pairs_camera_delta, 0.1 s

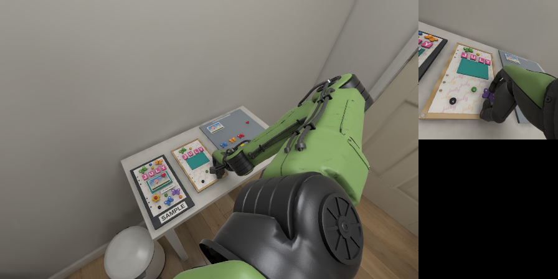R 28 127 731, -15 70 70, -21 -71 67, 12, tips 18 27 107, 18 66 108, 6 43 74, -10 40 66. Base. Head -51 48. Camera 629, 0 -67 -75

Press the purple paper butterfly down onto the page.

position x=+0 y=+1 z=-1 rotation rx=+0.0 ry=+0.0 rz=+0.1 thumb thumb_x=+0 thumb_y=+1 thumb_z=+1 index index_x=+0 index_y=+0 index_z=+0 middle middle_x=+0 middle_y=+0 middle_z=+0 ring ring_x=+0 ring_y=+0 ring_z=+0 | base forward=+0 left=+0 turn_left=+0.0 | head pan=+0.1 tilt=+0.0
